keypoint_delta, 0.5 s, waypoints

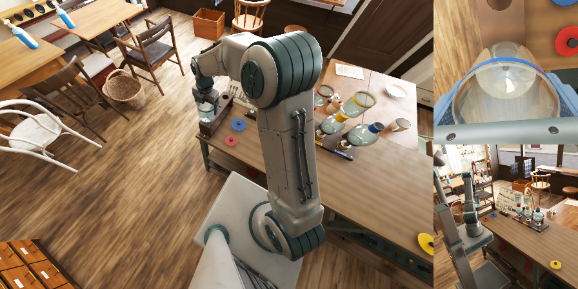R -48 554 481, 0 100 1, 86 0 -52, 93. Base. Camera 1520, 0 89 45, 100 0 0

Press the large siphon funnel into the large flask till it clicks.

R504414495509501495492501506
